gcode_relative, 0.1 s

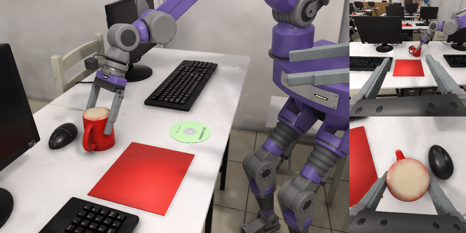R 701 -92 60, 44 17 -88, 36 -93 0, 76. L 458 306 307, 65 -72 -24, -72 -68 10, 80. Camera 866 647 487, -41 -77 -48, -88 47 0

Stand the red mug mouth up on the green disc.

T1 G91 G1 X0.0 Y0.0 Z5.0 A0.0 B0.0 C0.0 S65.9
T2 G91 G1 X0.8 Y-2.6 Z-2.0 A-1.1 B1.1 C-0.5 S80.0
